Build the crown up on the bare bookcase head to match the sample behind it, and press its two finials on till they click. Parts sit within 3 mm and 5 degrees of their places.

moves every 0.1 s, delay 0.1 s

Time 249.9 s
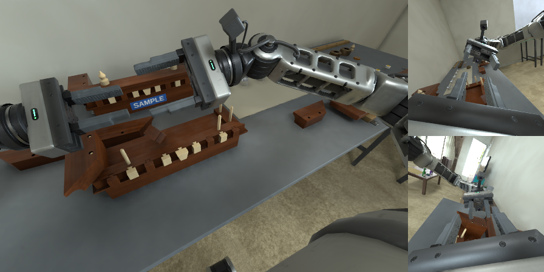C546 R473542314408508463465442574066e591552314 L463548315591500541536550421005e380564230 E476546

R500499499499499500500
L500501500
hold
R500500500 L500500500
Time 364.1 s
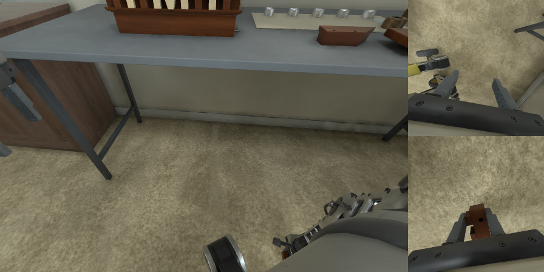C546 R585725286500600499507501600039e575598282 L419558304500600500493500600072e381516244 E476546

Re491498494
hold
hold
hold
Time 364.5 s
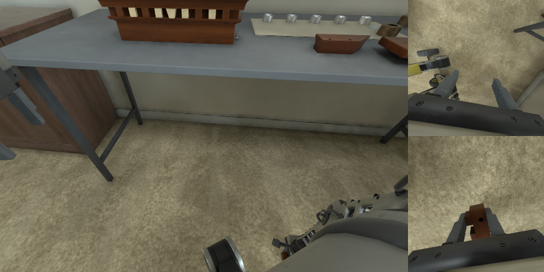C546 R585726286500600499507501600039e572601280 L419560304500600500493500600072e381517244 E476546

hold
B493500500
B479500500
B464500500
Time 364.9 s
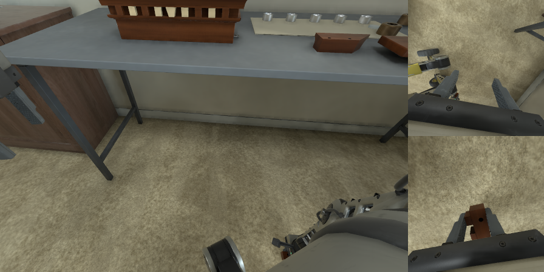C546 R585726286500600499507501600039e573600280 L419560304500600500493500600072e381517244 E476546

B454500500
B451500500
B456500500
B469500500
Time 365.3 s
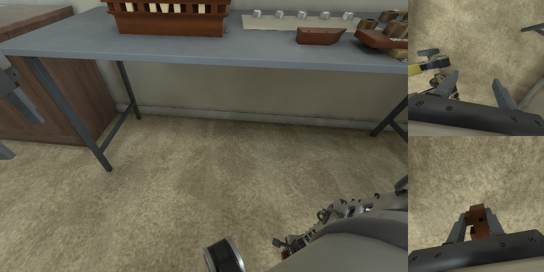C546 R585726287500600499507501600039e572601281 L419560304500600500493500600072e381517244 E476546

B486500500
hold
hold
hold
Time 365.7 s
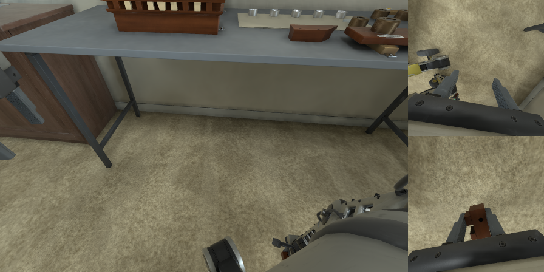C546 R585726286500600499507501600039e572601280 L419560304500600500493500600072e381517244 E476546

hold
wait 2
R500498500e500498500 L500498500
R500494500e500494500 L500494500e500494500
R500488500e500488500 L500488500e500488500
